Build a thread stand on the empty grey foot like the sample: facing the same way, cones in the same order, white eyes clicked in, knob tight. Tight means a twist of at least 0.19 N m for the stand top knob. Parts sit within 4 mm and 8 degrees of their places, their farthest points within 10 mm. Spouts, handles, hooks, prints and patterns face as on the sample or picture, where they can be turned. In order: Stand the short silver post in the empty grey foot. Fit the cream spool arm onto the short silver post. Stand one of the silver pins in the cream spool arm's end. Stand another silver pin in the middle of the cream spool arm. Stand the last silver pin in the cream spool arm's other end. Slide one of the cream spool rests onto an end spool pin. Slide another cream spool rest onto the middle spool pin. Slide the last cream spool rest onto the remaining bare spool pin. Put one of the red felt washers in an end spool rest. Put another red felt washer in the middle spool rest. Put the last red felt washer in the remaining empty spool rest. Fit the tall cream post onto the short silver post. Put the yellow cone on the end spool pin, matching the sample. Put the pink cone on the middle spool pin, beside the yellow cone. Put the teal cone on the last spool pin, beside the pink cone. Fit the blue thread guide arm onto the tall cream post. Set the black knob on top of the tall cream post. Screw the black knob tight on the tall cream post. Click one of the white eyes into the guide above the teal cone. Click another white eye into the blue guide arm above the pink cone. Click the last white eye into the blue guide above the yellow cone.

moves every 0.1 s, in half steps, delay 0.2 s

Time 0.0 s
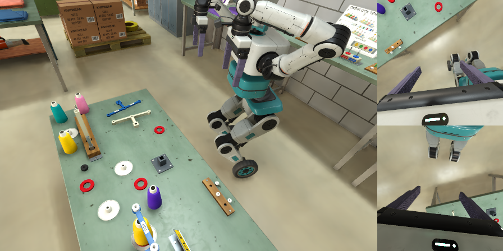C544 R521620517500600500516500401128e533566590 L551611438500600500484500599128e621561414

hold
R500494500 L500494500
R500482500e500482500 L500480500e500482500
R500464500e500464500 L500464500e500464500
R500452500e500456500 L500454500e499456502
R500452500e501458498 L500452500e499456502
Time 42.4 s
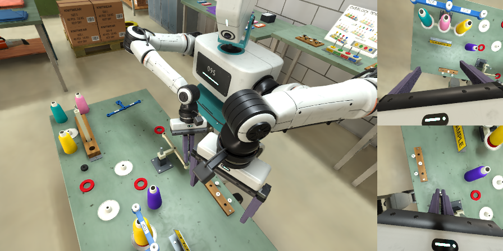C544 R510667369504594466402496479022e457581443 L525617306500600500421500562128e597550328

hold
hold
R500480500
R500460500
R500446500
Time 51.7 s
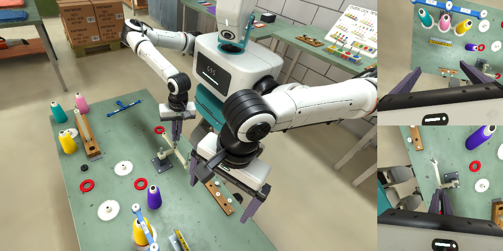C544 R498661391497600500402497480006e454578449 L525617306500600500421500562128e597550328

R500518500
R499520502
R499520502
R498520499
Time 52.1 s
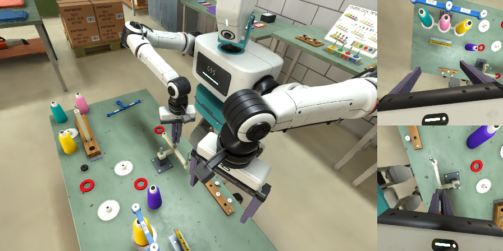C544 R497664391497600500402497480006e454580448 L525617306500600500421500562128e597550328

R498520499
R499520502
R497526501
R497530501
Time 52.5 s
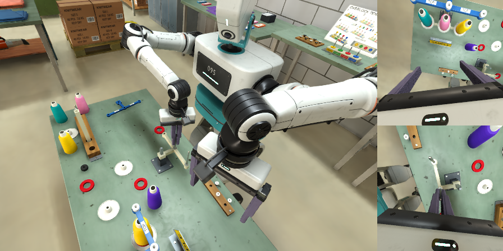C544 R497666391497600500402497480007e454581448 L525616306500600500421500562128e597550328

R497526501502500501500
hold
hold
R499516502
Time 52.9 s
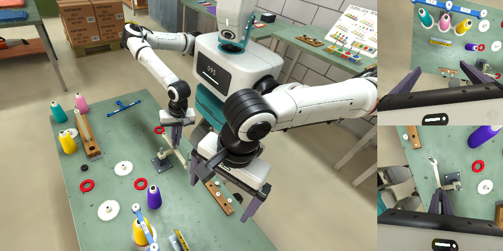C544 R497667391497600500402497480006e454581448 L525617306500600500421500562128e597550328

R499510502
R499504502
R499502502502500501515
R499500502
hold
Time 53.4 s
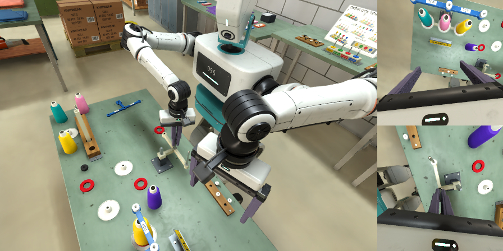C544 R497667391497600500402497480006e454581448 L525617306500600500421500562128e597550328

hold
hold
hold
R500480500
R500460500
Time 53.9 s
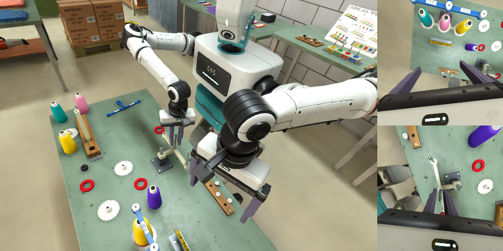C544 R497667391496600501402496480021e454581447 L525617306500600500421500562128e597550328

R500444500
R497434501
R490426504
R479424509498502499500
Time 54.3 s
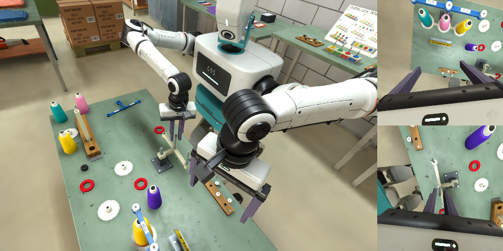C544 R497656391496600501402496480021e455576450 L525617306500600500421500562128e597550328

R450436520496502498500
R423452533496504498500e475484576
R408470539496504498500
R402484542496504498500
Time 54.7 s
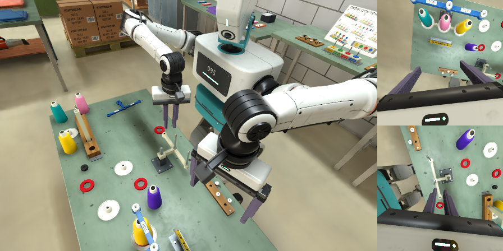C544 R487642395497600498402497482021e451570462 L525617306500600500421500562128e597550328

R400494543498504499500
R400500543498504499508
R400504543496504498500
R400506543
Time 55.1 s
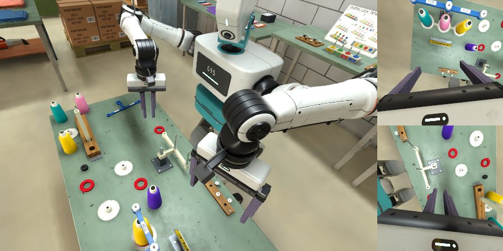C544 R465639404499600495401498485021e445574480 L525617306500600500421500562128e597550328

R401508541497504501500
R402508542496504500500
R402510543496504500500e501514550
R400514543
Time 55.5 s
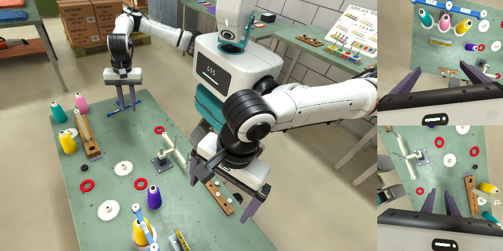C544 R443641413500600492401499487029e443580494 L525617306500600500421500562128e597550328

R401514539496504500500
R401516541
R401514541496504500500
R402516542496504500500
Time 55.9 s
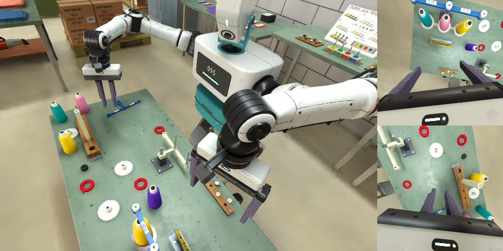C544 R421644423500599489401499490029e443584501 L525617306500600500421500562128e597550328

R402518542496504500500
R401520541497504501500
R401522541497504501500
R403524540496504500500
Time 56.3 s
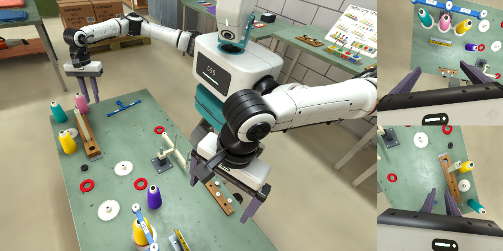C544 R399648432501599486400500493029e443588501 L525617306500600500421500562128e597550328

R408530538496504500500
R417536533
R442536519498502504500
R471530507498502504500
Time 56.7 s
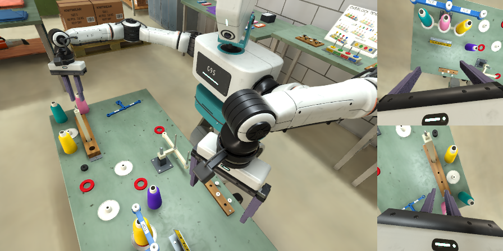C544 R379654440502599484400501495029e441593492 L525617306500600500421500562128e597550328

R488516502
hold
hold
R500500500
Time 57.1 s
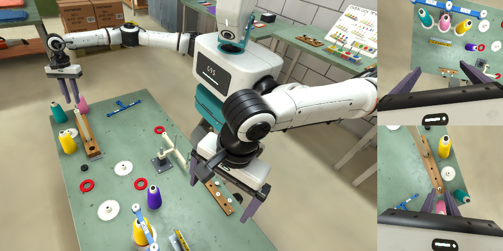C544 R375658441501598483400500496029e440595489 L525617306500600500421500562128e597550328

hold
hold
hold
R500516500
R500532500
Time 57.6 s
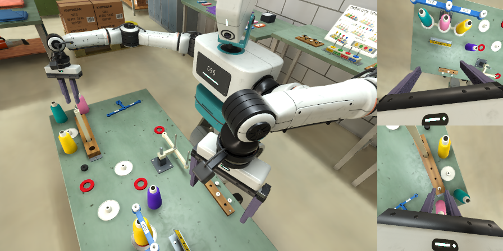C544 R375659441500599483400500496029e440595489 L525617306500600500421500562128e597550328

R500546500
R500552500
R500552500
R500546500498500499500
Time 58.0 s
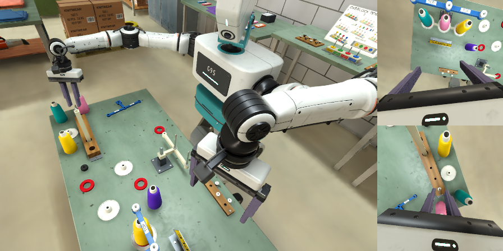C544 R375668441500599483400500496029e440599490 L525617306500600500421500562128e597550328

R500534500
R500524500
R500510500
hold
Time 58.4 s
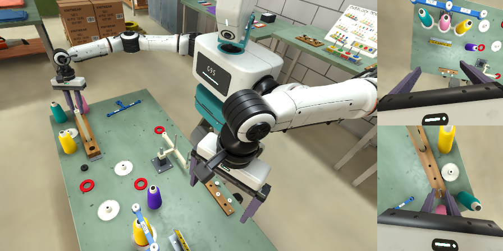C544 R375675441501598482400500496029e440603489 L525617306500600500421500562128e597550328

hold
R500500500500500500471
hold
hold
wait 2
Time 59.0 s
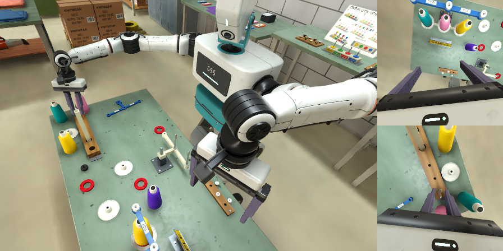C544 R375676441501598482400500496029e440603489 L525617306500600500421500562128e597550328

hold
hold
hold
R500480500
R503458499
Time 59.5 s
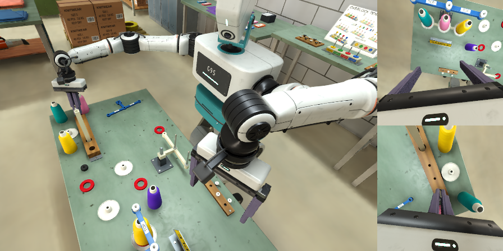C544 R375676441501598482400500496006e440603489 L525617306500600500421500562128e597550328

R518440494
R538434488e505458541
R566442482
R591458475
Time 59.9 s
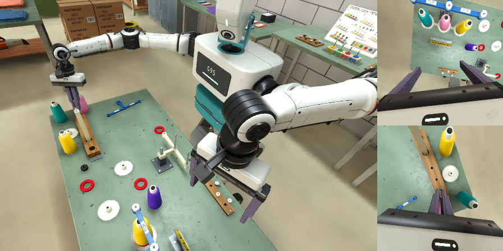C544 R379664440500598482400500496006e441597495 L525617306500600500421500562128e597550328

R603470472
R606478470499500497500
R606482470
R606484469498500499500
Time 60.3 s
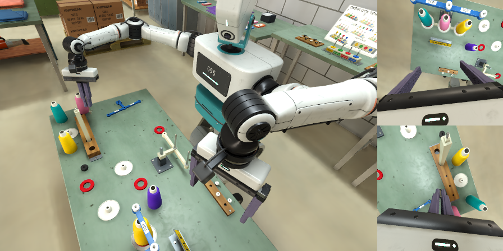C544 R400657435500598482400499496006e444592508 L525617306500600500421500562128e597551328

R606488469
R606490469497500497500
R606492469
R605492468
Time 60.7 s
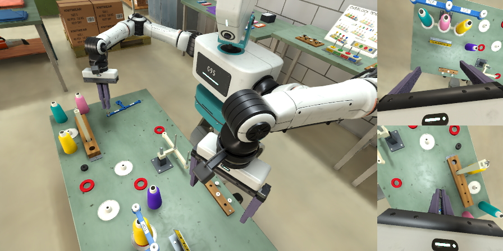C544 R423654428499598481400499497006e445591513 L525617306500600500421500562128e597551328

R605494468e497482486
R606494469498500499500
R606496469
R606498469
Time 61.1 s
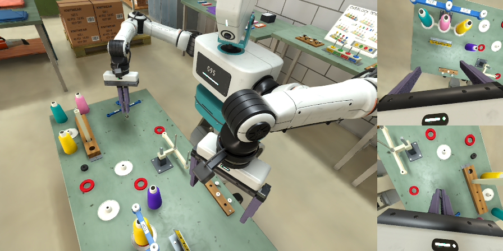C544 R447653422500598480400499497006e445587510 L525617306500600500421500562128e597550328

R606502469
R606506470498500499500
R601512471
R591520473e495486429
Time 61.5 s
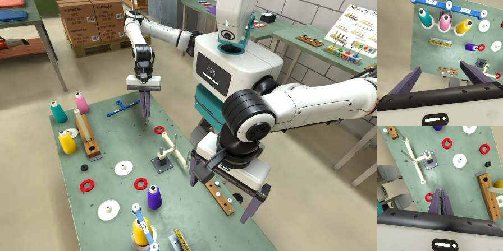C544 R470653415499598480400499497006e443584499 L525617306500600500421500562128e597550328

R562528482e498492447
R532528492e496506472
R512518498
hold
